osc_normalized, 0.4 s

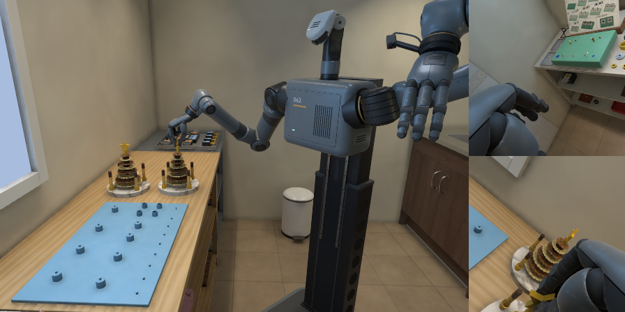R 386 -512 233, 5 -2 -100, 80 -60 5, 2, tips 16 36 123, 24 53 126, 6 55 124, -13 42 57. L 393 441 476, 0 0 -100, -94 -34 0, 96, tips 17 13 122, 29 -106 123, 6 -107 125, -18 -107 121. Base. Camera 1006 690 596, -59 -75 -30, -79 61 1

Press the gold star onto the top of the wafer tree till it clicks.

[-0.202, -0.335, 0.035, 0.001, 0.000, 0.009, 1.00, 0.000, 0.000, 0.000, 0.000, 0.000, 0.000, 0.000, 0.000, 0.000, 0.000, 0.000, 0.000, 0.000, 0.000, 0.000, 0.000, 0.000, 0.000, -1.00, 0.000, 0.000, 0.000, 0.000, 0.000, 0.000, 0.000, 0.000, 0.000, 0.000, 0.000, 0.000, 0.000, 0.000, 0.000]
